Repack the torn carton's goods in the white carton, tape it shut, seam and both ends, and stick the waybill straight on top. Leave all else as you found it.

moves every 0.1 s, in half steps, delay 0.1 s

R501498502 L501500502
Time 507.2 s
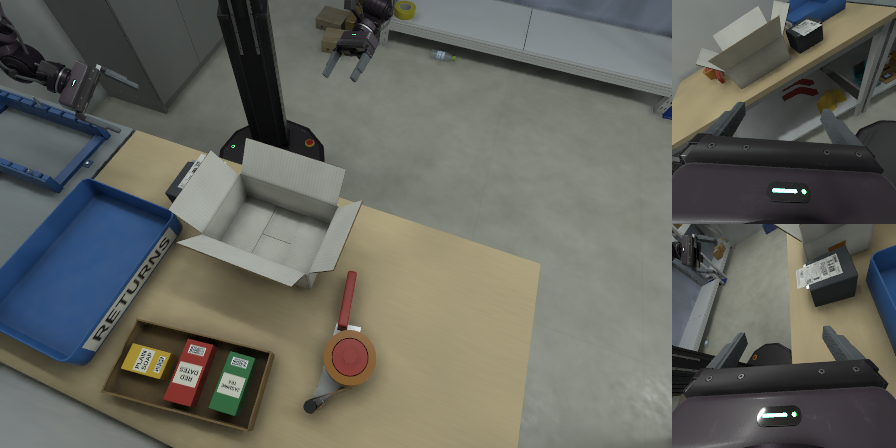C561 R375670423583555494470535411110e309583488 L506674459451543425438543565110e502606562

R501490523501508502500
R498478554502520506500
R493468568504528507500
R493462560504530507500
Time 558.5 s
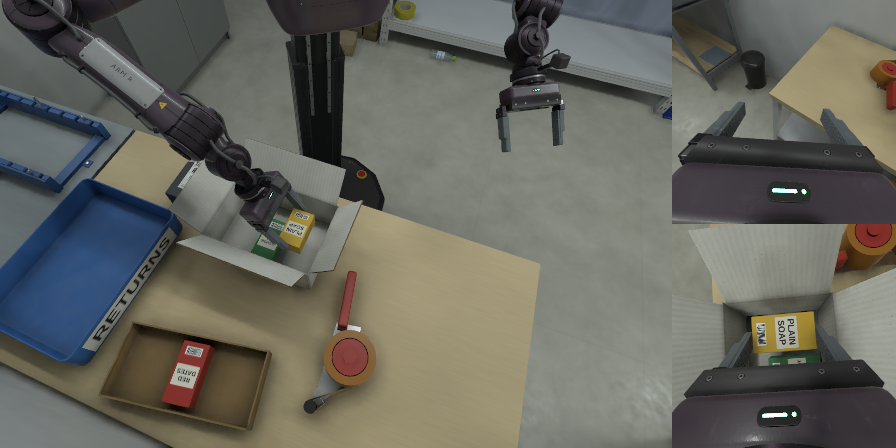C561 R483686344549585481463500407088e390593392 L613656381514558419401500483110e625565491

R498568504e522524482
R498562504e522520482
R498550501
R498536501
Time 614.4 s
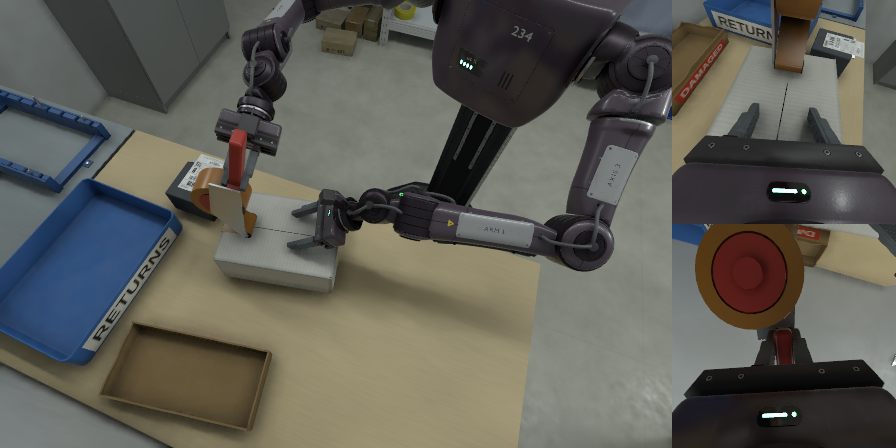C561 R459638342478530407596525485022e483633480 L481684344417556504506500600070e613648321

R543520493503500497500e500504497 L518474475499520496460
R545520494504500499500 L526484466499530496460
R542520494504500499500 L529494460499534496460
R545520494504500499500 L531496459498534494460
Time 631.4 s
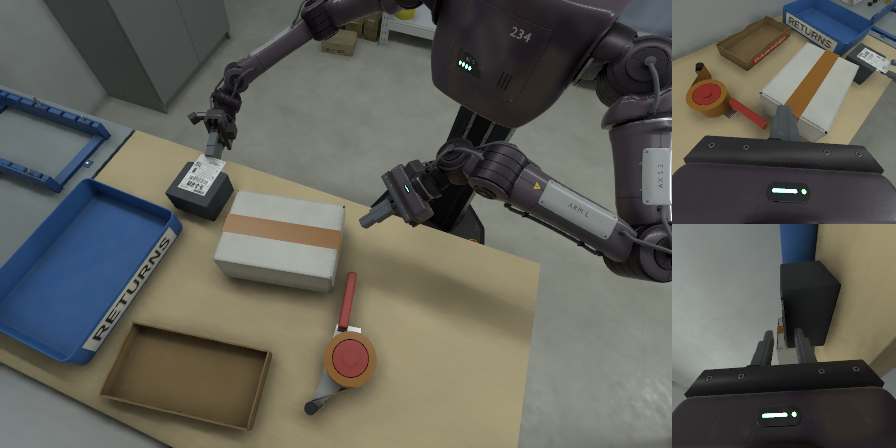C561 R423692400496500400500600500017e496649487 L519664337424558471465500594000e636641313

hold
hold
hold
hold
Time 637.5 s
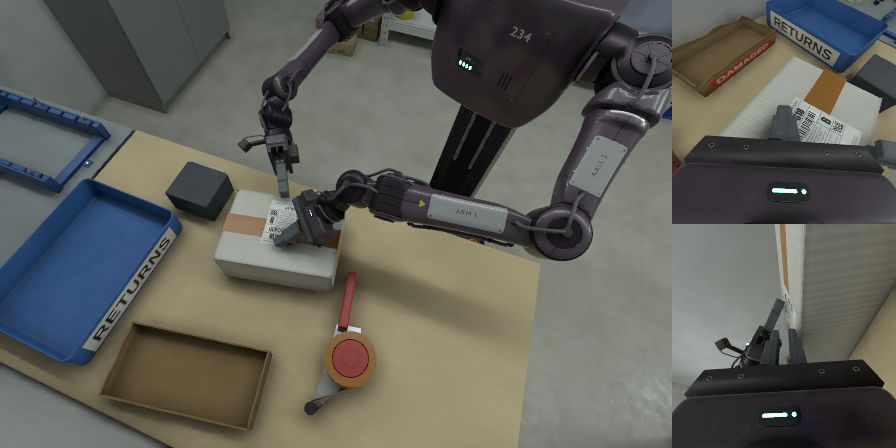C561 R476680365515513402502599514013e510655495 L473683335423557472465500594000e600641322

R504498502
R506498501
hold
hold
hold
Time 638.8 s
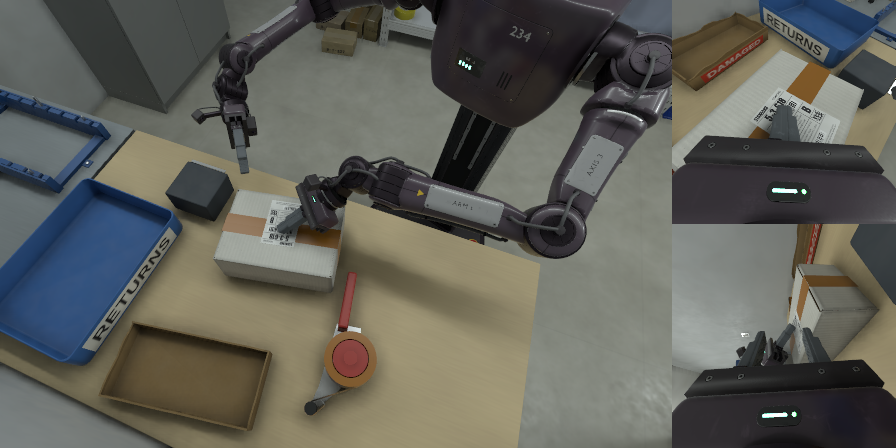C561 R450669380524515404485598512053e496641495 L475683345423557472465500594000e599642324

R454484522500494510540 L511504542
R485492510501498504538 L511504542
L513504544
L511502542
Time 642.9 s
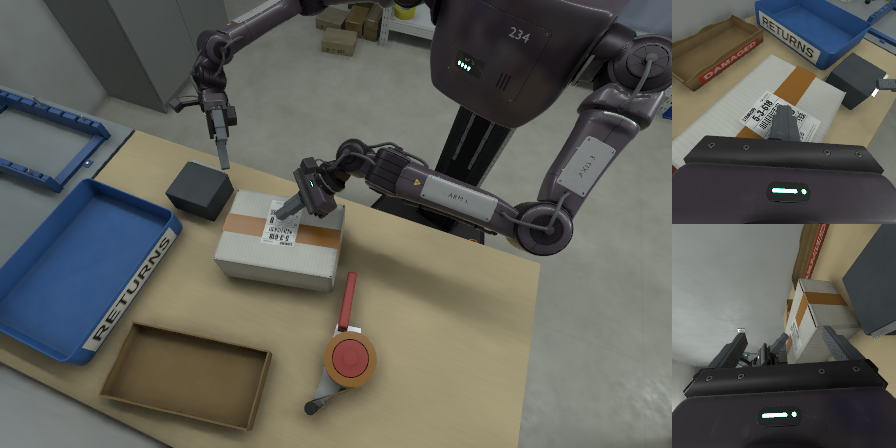C561 R441667384527517405479597512110e490634491 L474680349424558471465500594000e597646327

L503528500
L503514500
hold
hold
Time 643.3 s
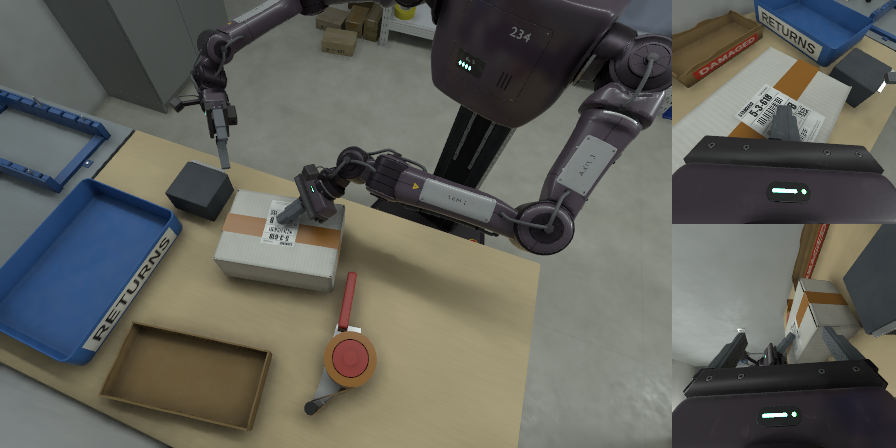C561 R442666384527517405478597511110e490634491 L474683349423557471465500594000e597646327

R503498500 L503510495
L503510485
L501510473
L499508467
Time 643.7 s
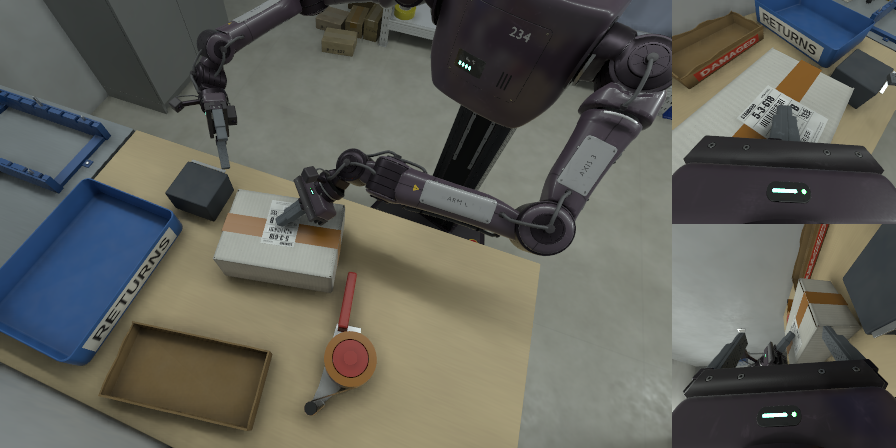C561 R441666384527517405478597511110e490634491 L473683347423557471465500594000e597645327

L498508466
L498508466
L500506469
L502506480
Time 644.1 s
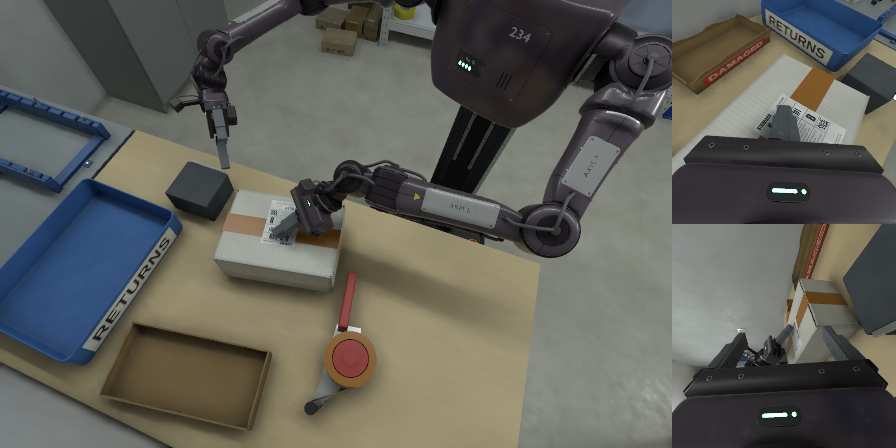C561 R441666384527517405478597512110e490634491 L472683340423557471465500594000e598644325

L505502493
L514478501
L524452507
L537442514
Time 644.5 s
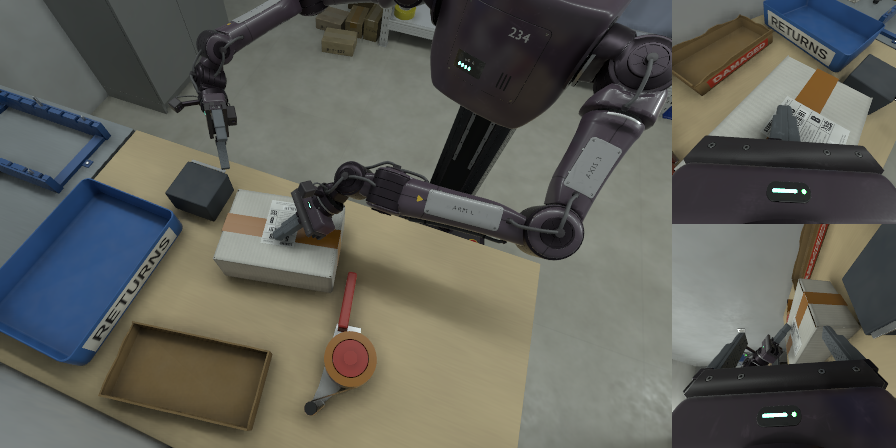C561 R441667384527517405479597512110e490634491 L473680339423558471465500594000e599644324

L552450519500500500540e526512494
L569460524500500500540e539518494
L580472528500500500540e545520494
L585476531500500500540e547524498
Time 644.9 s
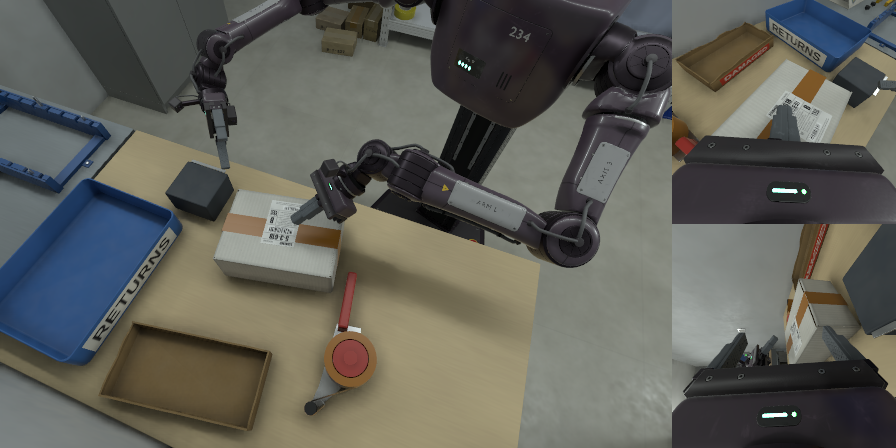C561 R441666384527517405478597511110e490634491 L488670344423557471465500594000e609647322

L587476530500500500540
L587478530500500500540
L585478531499500498540
L586478533499500498540
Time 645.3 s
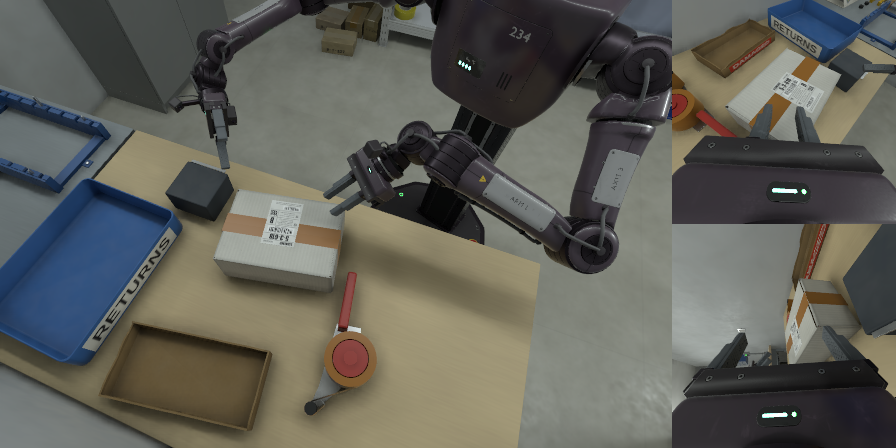C561 R441666384527517405478597511110e490634491 L507664351423557472466500594048e620654323

L581478529502498499540
L550488516502498499540
L518498503500498500534
Le501504504
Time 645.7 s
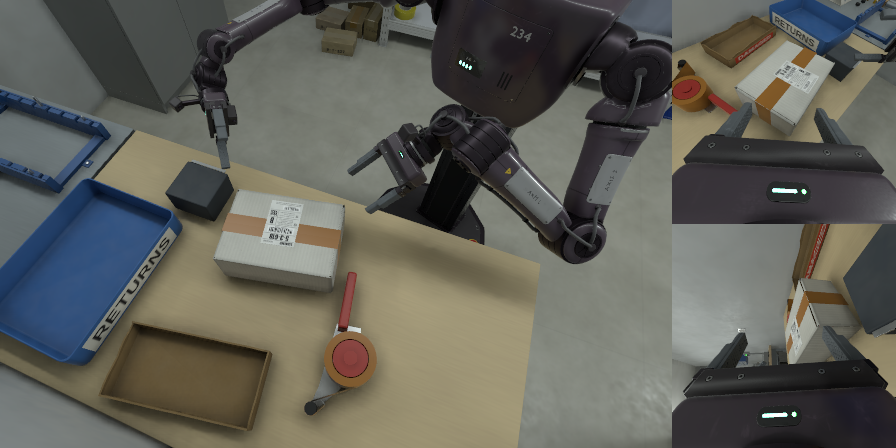C561 R442666384527517405478597511110e490634491 L518661355423557471465500594098e624664332

L502500499
hold
hold
hold
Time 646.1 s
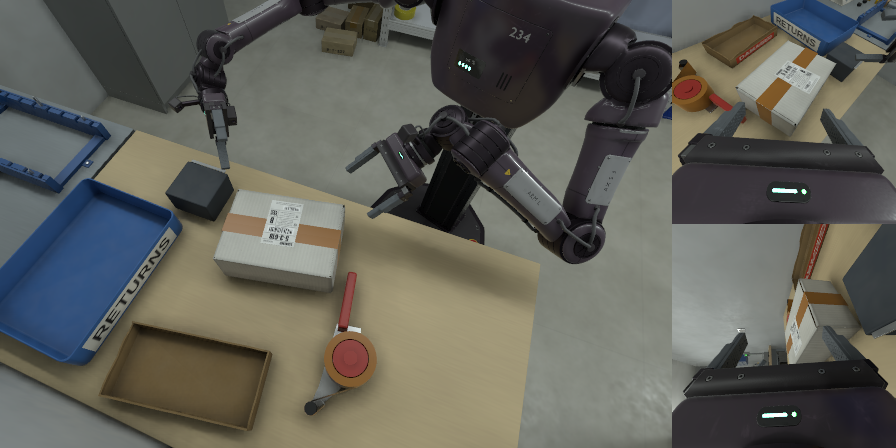C561 R441666384527517405479597512110e490634491 L517662355423557471465500594110e624664333

L504498502
L504498502
L504498502
hold
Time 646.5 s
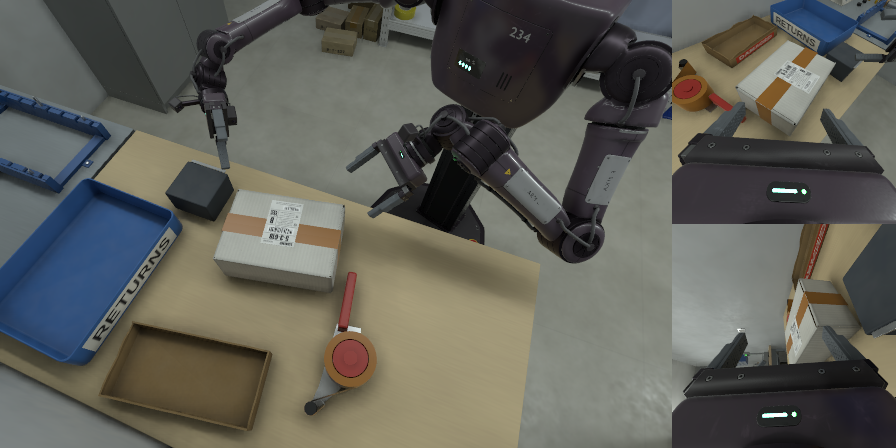C561 R441666384527517405478597512110e490634491 L518662355423557471465500594110e624665333

hold
hold
hold
hold
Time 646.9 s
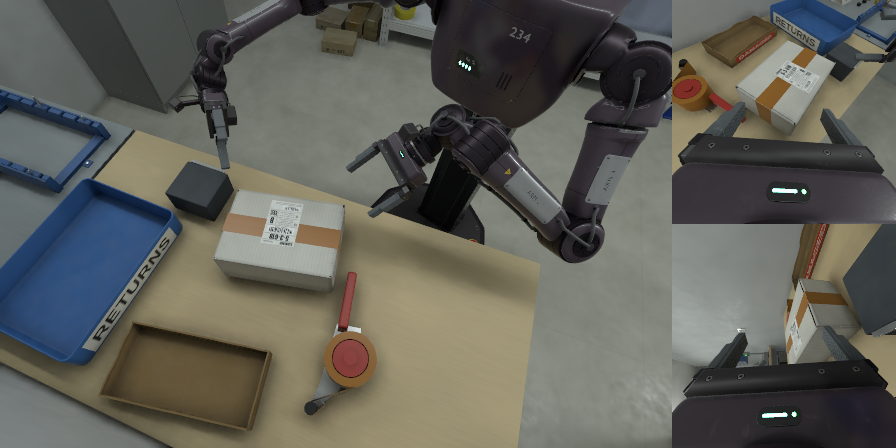C561 R441666384527517405478597512110e490634491 L518662355423557471465500594110e624665333

hold
hold
hold
hold
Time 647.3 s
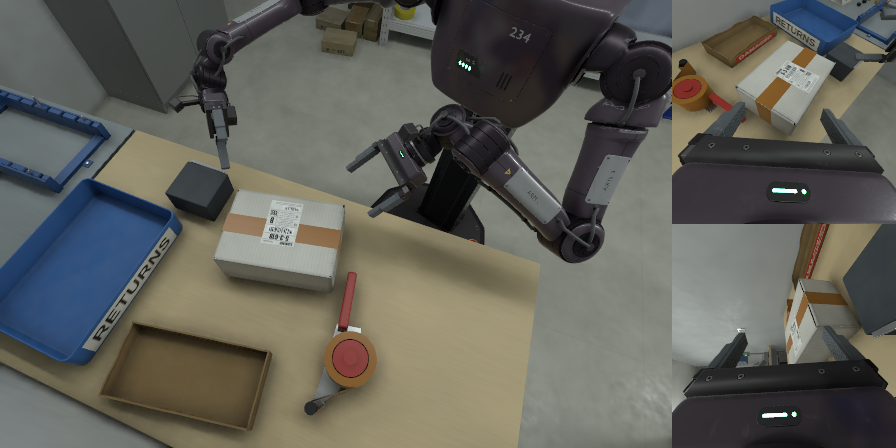C561 R441666384527517405478597512110e490634491 L518662355423557471465500594110e624665333

done
